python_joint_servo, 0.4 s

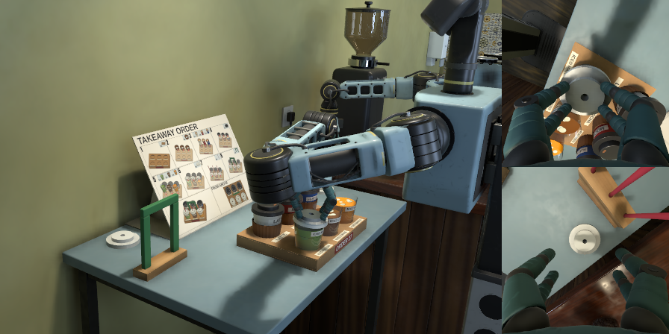R joints 96 61 -102 82 -86 84 -117, 523 -383 132, 1 0 -100, 74 -67 1, 84, tips 19 -50 131, 19 50 131, -19 51 131, -19 -50 131. L joints 72 45 -78 133 -102 97 114, 331 105 126, 2 -1 -100, 89 46 2, 42, tips 19 28 130, 19 -30 131, -19 -29 131, -19 27 130. Torso joints 704. Base. Camera -187 1204 612, 51 -81 -30, -84 -55 4
right.servo_j([1.678, 1.059, -1.780, 1.429, -1.510, 1.458, -2.048])
right.gripper.move(0.084)
right.move_thumb(0.019, -0.050, 0.131)
right.move_index(0.019, 0.050, 0.131)
right.move_middle(-0.019, 0.051, 0.131)
right.move_ring(-0.019, -0.050, 0.131)
left.servo_j([1.254, 0.778, -1.369, 2.316, -1.776, 1.690, 1.982])
left.gripper.move(0.042)
left.move_thumb(0.019, 0.028, 0.130)
left.move_index(0.019, -0.030, 0.131)
left.move_middle(-0.019, -0.029, 0.131)
left.move_ring(-0.019, 0.027, 0.130)
torso.move(0.704)
base.move(0.000, 0.000, 0.000)

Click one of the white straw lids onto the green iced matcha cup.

right.servo_j([1.680, 1.057, -1.780, 1.425, -1.508, 1.461, -2.049])
right.move_index(0.019, 0.050, 0.132)
right.move_ring(-0.019, -0.051, 0.131)
left.servo_j([1.252, 0.777, -1.364, 2.309, -1.768, 1.690, 1.978])
left.gripper.move(0.027)
left.move_thumb(0.019, 0.024, 0.130)
left.move_index(0.019, -0.022, 0.130)
left.move_middle(-0.019, -0.021, 0.130)
left.move_ring(-0.019, 0.021, 0.130)
torso.move(0.703)
